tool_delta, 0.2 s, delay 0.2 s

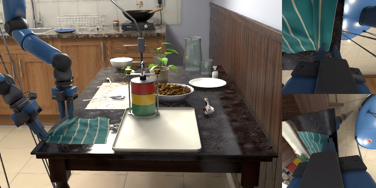R -368 499 1151, 52 85 -3, -85 52 6, 2. L -324 502 1355, -1 100 0, -95 -1 31, 26. Base. Camera 525, -1 29 96, 100 3 0

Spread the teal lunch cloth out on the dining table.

R500500500500500500498 L498498514500500501500 B500500500
